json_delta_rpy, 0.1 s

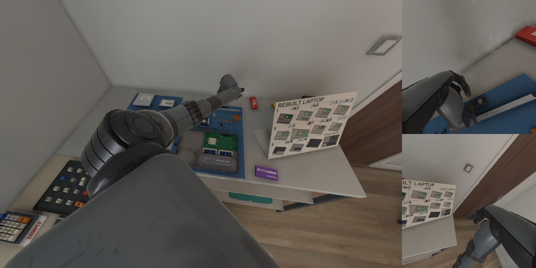R 582 -242 429, 0 0 -100, 100 0 0, 96, tips 17 -13 122, 29 106 123, 6 107 125, -18 107 121. L 681 471 32, -14 -9 -99, -63 -76 16, 7, tips 18 -30 106, 25 -62 108, 6 -44 74, -13 -40 66. Base. Head 48 55. Camera 100 53 662, 39 43 -82, 74 -68 0

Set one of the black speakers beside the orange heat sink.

{"left": {"grip": 0.10}}
